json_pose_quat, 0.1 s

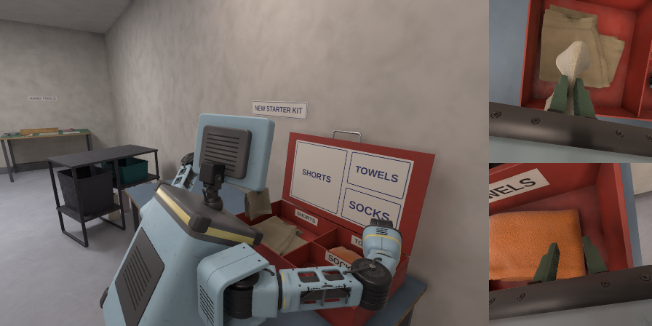R 719 -298 912, 34 7 -94, 3 -100 -6, 36. L 498 219 1112, 41 -1 -91, -5 -100 -1, 11. Base. Camera -223 -668 1561, 56 78 -26, 81 -58 1
{"right": {"position": [0.719, -0.298, 0.912], "rotation": [0.032, -0.984, -0.011, -0.176], "gripper": 0.036}, "left": {"position": [0.498, 0.219, 1.112], "rotation": [0.001, -0.977, 0.026, -0.211], "gripper": 0.011}, "base": [0.000, 0.000, 0.000]}

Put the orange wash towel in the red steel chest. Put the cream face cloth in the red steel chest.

{"right": {"position": [0.713, -0.298, 0.928], "rotation": [0.027, -0.984, -0.008, -0.176]}, "left": {"position": [0.497, 0.219, 1.112], "gripper": 0.007}}
